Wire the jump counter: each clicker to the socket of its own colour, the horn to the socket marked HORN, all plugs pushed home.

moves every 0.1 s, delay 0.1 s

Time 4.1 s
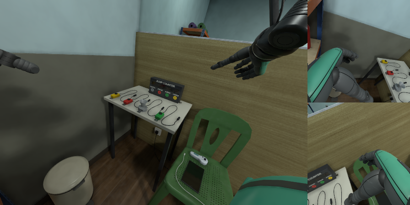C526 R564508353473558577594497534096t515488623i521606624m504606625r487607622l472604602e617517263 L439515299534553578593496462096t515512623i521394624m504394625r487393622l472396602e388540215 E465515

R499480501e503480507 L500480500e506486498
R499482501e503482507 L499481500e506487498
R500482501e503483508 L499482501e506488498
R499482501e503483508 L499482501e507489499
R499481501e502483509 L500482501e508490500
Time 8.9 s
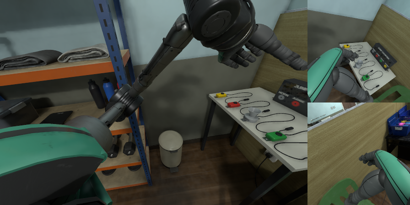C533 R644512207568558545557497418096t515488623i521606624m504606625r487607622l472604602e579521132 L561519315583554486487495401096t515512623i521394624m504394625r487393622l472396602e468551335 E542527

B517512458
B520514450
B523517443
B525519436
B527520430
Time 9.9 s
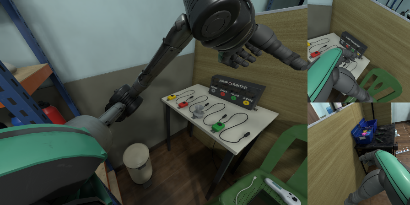C533 R644512207568558545557497418096t515488623i521606624m504606625r487607622l472604602e578521132 L561519315583554486487495401096t515512623i521394624m504394625r487393622l472396602e468551335 E542527

B532523419
B531522422
B530521425
B528520429
B526519434
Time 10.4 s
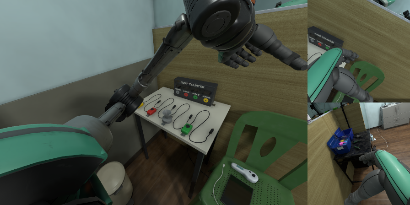C533 R644512207568558545557497418096t515488623i521606624m504606625r487607622l472604602e579521132 L561519315583553486487495401096t515512623i521394624m504394625r487393622l472396602e468551334 E542527

B524518441
B521516448
B517513456
B513510465
B510508474
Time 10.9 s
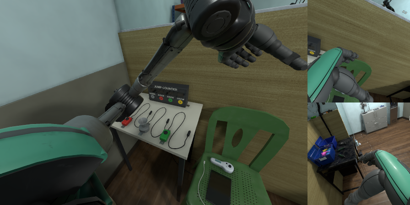C533 R644512207568558544557497418096t515488623i521606624m504606625r487607622l472604602e578521131 L561519315583554486487495401096t515512623i521394624m504394625r487393622l472396602e468551334 E542527

B506505483
B503502492
hold
hold
hold
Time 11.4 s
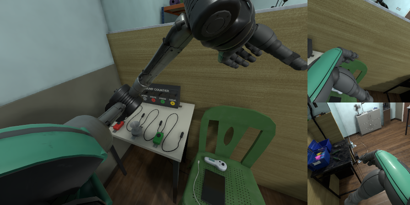C533 R644512207568558545557497418096t515488623i521606624m504606625r487607622l472604602e578521132 L561519315583554486487495401096t515512623i521394624m504394625r487393622l472396602e468551334 E542527

hold
hold
hold
Li498500500m500512501r500507501l500501500
Li496500500m500543488r500533498l502518507
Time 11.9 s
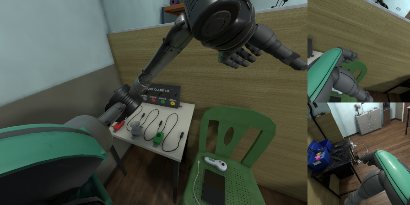C533 R644512207568558544557497418096t515488623i521606624m504606625r487607622l472604602e578521132 L561519315583554486487495401096t515512623i521394624m504394625r487393622l472396602e468551334 E542527

Li495500500m501558464r502561474l505549500
Lm502543455r502554453l507562474
Li498500500m502519466r504529453l505542454
Lm501504486
Lm500502493l501500481
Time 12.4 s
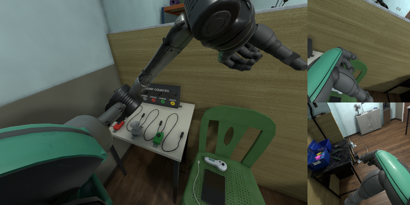C533 R644512207568558545557497418096t515488623i521606624m504606625r487607622l472604602e578521132 L561519315583554486487495401072t515512623i516396624m506455582r490459579l478461580e468551335 E542527

Lm500500495r500500494l501500493
L499502504500499500500t500495501i500505501
L496507513500496501500t500490502i500510502m500500499
L493513524499493502500t500488501i500512501
L489519534498490503500t500489499i500513495
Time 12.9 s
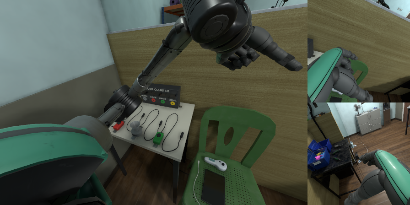C533 R644512207568558545557497418096t515488623i521606624m504606625r487607622l472604602e578521132 L561521318583554488489495401064t515507624i515400625m506456574r490460566l479461560e466551335 E542527

L486523540498488504500t500490494i500511491
L483525541498487504500t500489488i500511484
L481525540498487504500t501489484i501511487e473506500
L480525538498487504500t501490488i501510492e472504499
L478525537499487504500t501488493i501509498
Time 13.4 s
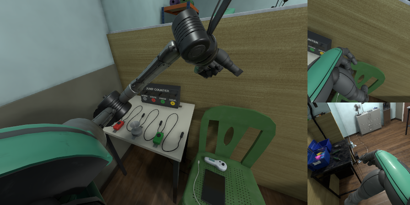C533 R644512207568558545557497418096t515488623i521606624m504606625r487607622l472604602e578521132 L552533339580559504511491401034t516488613i516422610m506456574r490460566l479461560e454556335 E542527

L475525536499487504500t500494497i501504498m500500499l500500499
L473526534498487504500t500499499i500501500m501500500l500499500
L472526532498487504500t500499500i500501500m501500500
L471527531498487504500t500498500m500500501l500500501
L470527529498487504500t500497500m499500500e473498494
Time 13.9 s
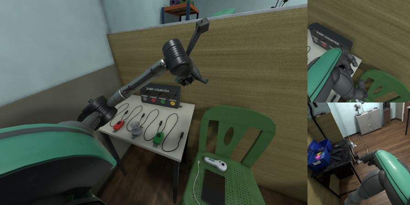C533 R644512207568558545557497418096t515488623i521606624m504606625r487607622l472604602e578521132 L538548358573565520534490407021t517479606i517429608m507456574r490460566l479461559e440559332 E542527

L468527527498488504500t500492498i501508497m500500499r500499499l500500499
L467527525498487504500t500499500i500501500m500500499r500499500l501500500
L466527523498487504500i500499501m500500501
L465528521498487504500m500500501r500500501
L463528519499487504500
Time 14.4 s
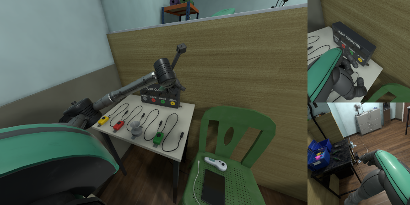C533 R644512207568558545557497418096t515488623i521606624m504606625r487607622l472604602e578521132 L520563373562571533556490418015t517475606i517432607m506457574r490459566l479461560e426557328 E542527

L462529517499487504500i500499500
L462529514498486504500
L461529512498486504500
L461530510498486505500
L461530509497486505500
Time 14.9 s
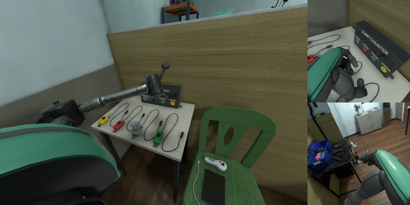C533 R644512207568558545557497418096t515488623i521606624m504606625r487607622l472604602e578521132 L499579382547576545575492434017t517476606i517430608m506457575r490460566l479461560e414553323 E542527

L462531509497486504500
L464533512498486504500
L466534514498487504500
L468535514498487504500
L470537514498488504500
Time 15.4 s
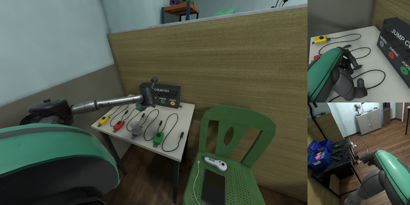C533 R644512207568558545557497418096t515488623i521606624m504606625r487607622l472604602e578521132 L478596388529581551589496455017t517476606i517430608m506457575r490460566l479461560e409550320 E542527

L475540515498490503500e504511501
L481538515499494502500
L488531514500497501500
L493522509
L497510504
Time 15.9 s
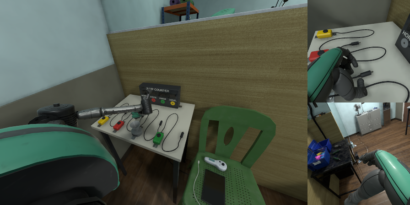C533 R644512207568558545557497418096t515488623i521606624m504606625r487607622l472604602e578521132 L465616396517583553595500469017t517476606i517430608m506457575r490460566l479461560e411556320 E542527

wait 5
L500499500
hold
hold
hold
L500500501
L500502502
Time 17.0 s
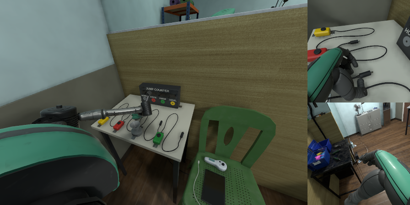C533 R644512207568558545557497418096t515488623i521606624m504606625r487607622l472604602e578521132 L465619397517583553595500469017t517476606i517430608m506457575r490460566l479461560e412557320 E542527

L500503503
L500504504500501500500
L500504504
L499504503
L499504503
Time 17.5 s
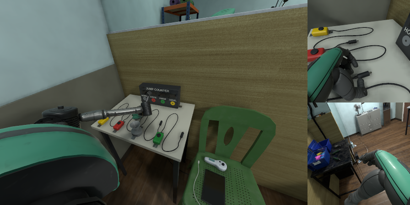C533 R644512207568558545557497418096t515488623i521606624m504606625r487607622l472604602e578521132 L465620398518583553595500469017t517476606i517430608m506457575r490460566l479461560e413558320 E542527

L499504504
L500503503
L500503502
L500504501
L500505501
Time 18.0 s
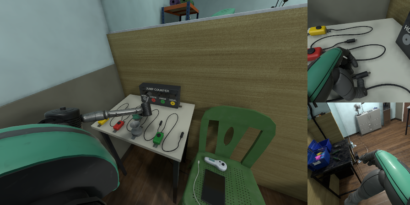C533 R644512207568558545557497418096t515488623i521606624m504606625r487607622l472604602e578521132 L464622400518583553595500469017t517476606i517430608m506457575r490460566l479461560e413560320 E542527

L501504501t500499500i500502500
L501504501t501494498i501506498m500500498r500500498l500500498
L500504500t500498499i500502499m500500499r500500499l500500499
L499504500t500500501i499499500m499500500l499500500
L500504500t500502501i499498501m500500501r500500501l500500501
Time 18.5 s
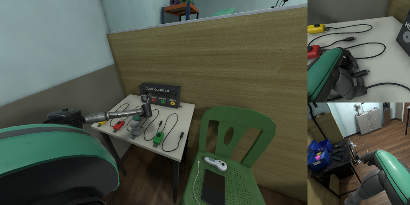C533 R644512207568558544557497418096t515488623i521606624m504606625r487607622l472604602e578521132 L464625400518583553595500469012t517472605i518434607m506457573r490460565l479461559e414561320 E542527

L500504500i500499501
L500504500
L500505500
L500500500
hold
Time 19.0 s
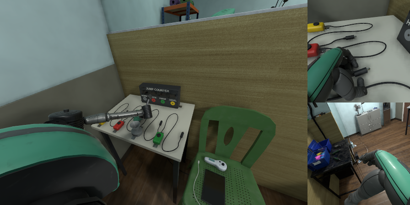C533 R644512207568558545557497418096t515488623i521606624m504606625r487607622l472604602e578521132 L464627401518583553595500469015t517474606i517432608m506457574r490460566l479461560e415562321 E542527

hold
L500500500
hold
hold
Lt500499500i500501500
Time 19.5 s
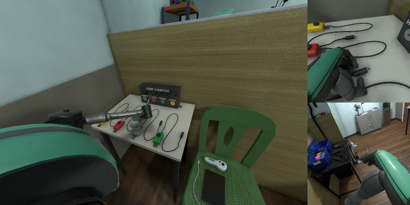C533 R644512207568558545557497418096t515488623i521606624m504606625r487607622l472604602e578521132 L464627400518583553595500469015t517474606i517432608m506457574r490460566l479461560e415562320 E542527

Lt500495500i500505500
L500499500
Li500505500
Lt500498500i501505500
Lt500498500i501505500
Lt500498500i501505500
